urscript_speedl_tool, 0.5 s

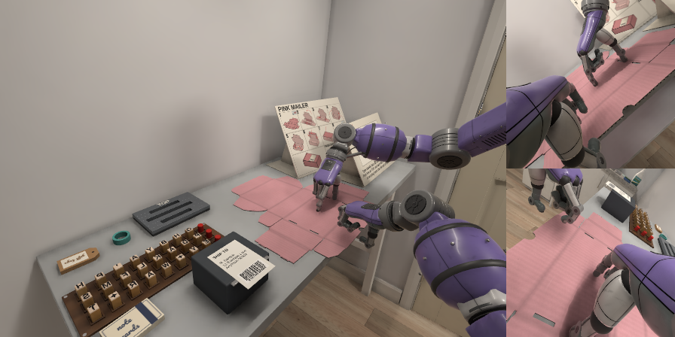R 243 434 743, 3 100 -2, -69 1 -72, 57, tips 15 -1 124, 14 98 124, 6 44 74, -10 40 66. L 263 431 575, -16 96 24, 54 29 -79, 27, tips 17 -18 107, 16 -76 107, 6 -44 74, -10 -40 66. Base. Camera 449, 0 39 92, 100 -1 0

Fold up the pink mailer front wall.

speedl(in_tool([0.000, 0.000, 0.000, 0.00, 0.00, 0.00]), a=5) # right
rq_move(104) # right
set_thumb([0.000, 0.000, 0.000]) # right
set_index([0.003, -0.007, 0.003]) # right
set_middle([0.000, 0.000, 0.000]) # right
set_ring([0.000, 0.000, 0.000]) # right
speedl(in_tool([-0.007, -0.007, 0.074, 0.08, -0.03, -0.10]), a=5) # left
rq_move(182) # left
set_thumb([0.000, 0.000, 0.000]) # left
set_index([0.000, 0.000, 0.000]) # left
set_middle([0.000, 0.000, 0.000]) # left
set_ring([0.000, 0.000, 0.000]) # left
set_base([0.000, 0.000, 0.000])
